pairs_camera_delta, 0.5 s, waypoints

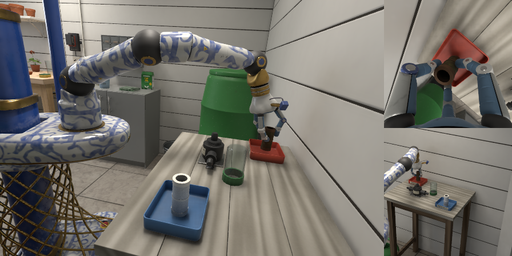R 270 24 710, 29 91 29, -95 24 19, 31, tips 0 -23 145, 21 13 146, -21 11 147. Camera 1150, 7 -94 -32

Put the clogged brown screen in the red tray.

position x=-1 y=+20 z=+7 rotation rx=+0.1 ry=+0.1 rz=-0.2 grip=-16 thumb thumb_x=+0 thumb_y=+14 thumb_z=-6 index index_x=-24 index_y=-9 index_z=-13 middle middle_x=+27 middle_y=-12 middle_z=-15
